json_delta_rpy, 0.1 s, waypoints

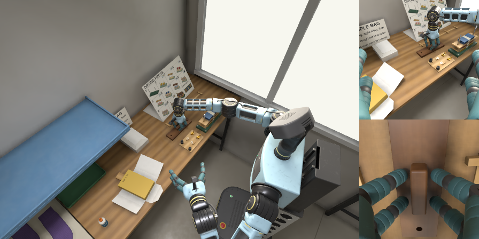R 637 -212 34, 0 0 -100, 96 -29 0, 24, tips 19 -20 131, 19 21 131, -19 21 131, -19 -21 131. L 394 239 403, 58 -75 -32, -79 -61 -1, 112, tips 19 66 131, 19 -66 131, -19 -66 131, -19 66 131. Base. Camera 260 596 1231, 26 -56 -78, -92 -40 -1

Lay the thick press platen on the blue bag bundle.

{"right": {"position": {"x": 0.1, "y": 0.1, "z": -1.1}, "rotation": {"roll": 0.4, "pitch": 0.1, "yaw": 0.0}, "grip": 0.14, "thumb": {"thumb_x": 0.0, "thumb_y": 5.0, "thumb_z": 0.0}, "index": {"index_x": 0.0, "index_y": -5.0, "index_z": 0.0}, "middle": {"middle_x": 0.0, "middle_y": -5.0, "middle_z": 0.0}, "ring": {"ring_x": 0.0, "ring_y": 4.1, "ring_z": 0.0}}, "left": {"position": {"x": 0.1, "y": 0.5, "z": -0.1}, "rotation": {"roll": 0.1, "pitch": 0.0, "yaw": 0.0}}, "base": {"forward": -0.6, "left": -0.6, "turn_left": 0.0}}
